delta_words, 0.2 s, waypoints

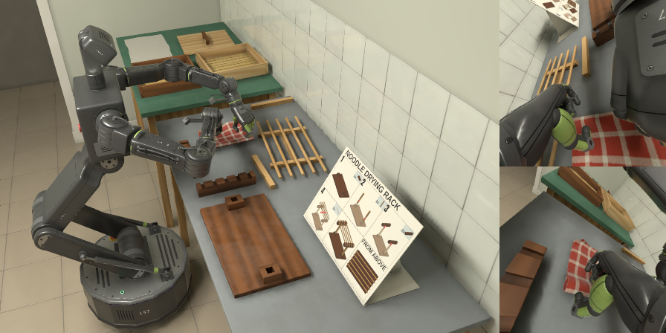R -206 1131 1757, 0 100 4, -8 -4 100, 29, tips 16 16 107, 16 77 108, 6 43 75, -10 40 66, -21 39 60. L -71 1124 1789, -2 100 3, -65 -3 76, 29, tips 16 -16 107, 16 -77 107, 7 -44 74, -10 -40 66, -21 -39 60. Base. Camera 1166, -2 59 81, 100 3 0

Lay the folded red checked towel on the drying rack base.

R right 1 down 2 near 3 tipaway 0 open 1t500500500i500500500m500500500r500500501l500501500 L right 1 down 1 near 3 tipaway 0 close 1t500500500i499500500m500500500r500500500l501500500 B500500500
